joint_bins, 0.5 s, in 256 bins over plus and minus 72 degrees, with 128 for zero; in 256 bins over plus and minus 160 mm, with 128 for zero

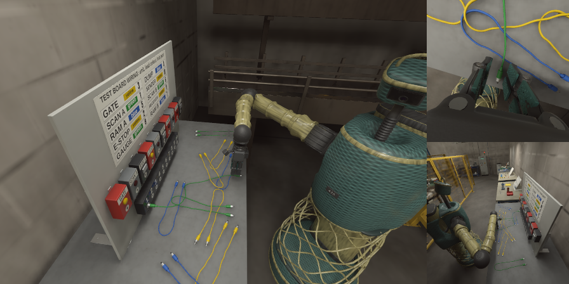R joints 120 81 67 138 -85 -91 -95, 483 -360 63, 4 -2 -100, -49 -87 -1, 34. Torso joints 486. Base. Camera 969 320 831, -37 -72 -58, -90 44 2

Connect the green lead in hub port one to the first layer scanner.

128 128 128 128 128 128 128 76 128 128 128 128
